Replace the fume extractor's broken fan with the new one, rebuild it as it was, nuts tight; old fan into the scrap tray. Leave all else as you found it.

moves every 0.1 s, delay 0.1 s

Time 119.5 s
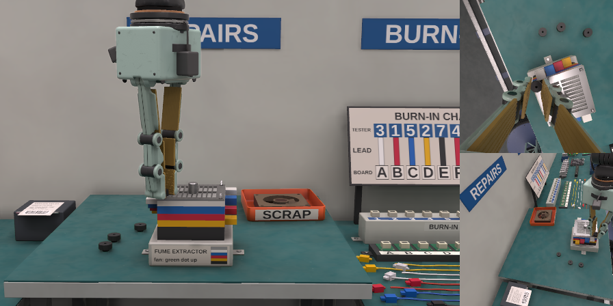C509 R473549473500600500553500585021e538370446

R500498500500541500500
R500498500500538500500
R500498500500525499500
hold
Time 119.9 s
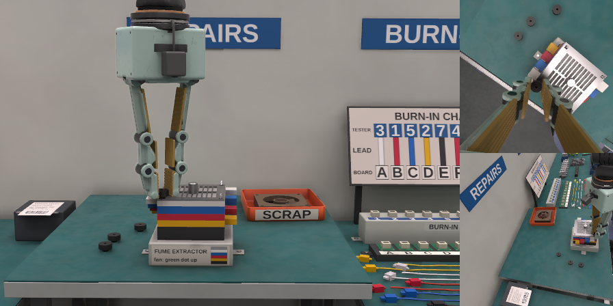C509 R473549473499600500589501545021e538370445

hold
hold
R500498500500502499510
hold
hold
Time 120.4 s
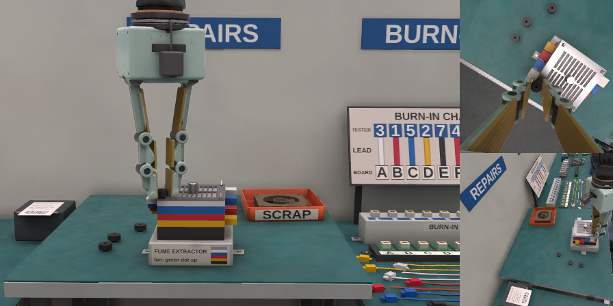C509 R473549473499600500591501542021e539370445

R500500500
hold
hold
hold
